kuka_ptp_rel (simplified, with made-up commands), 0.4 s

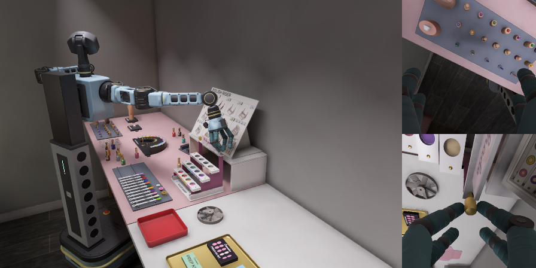R joints 81 109 -82 47 -102 75 136, 111 -865 989, -8 -36 -93, 96 -26 2, 13, tips 17 -12 133, 19 17 134, -19 22 131, -19 -21 131. L joints 44 100 -35 118 -79 94 -68, 356 420 1017, 0 0 -100, 0 -100 0, 112, tips 19 66 131, 19 -66 131, -19 -66 131, -19 66 131. Torso joints 681. Base. Camera -874 -1451 1458, 77 55 -33, 58 -82 -1

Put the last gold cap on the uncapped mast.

R: PTP_REL {A1 0.48, A2 0.22, A3 -2.81, A4 0.39, A5 1.45, A6 -1.85, A7 0.53}
R: GRIP(0.0)
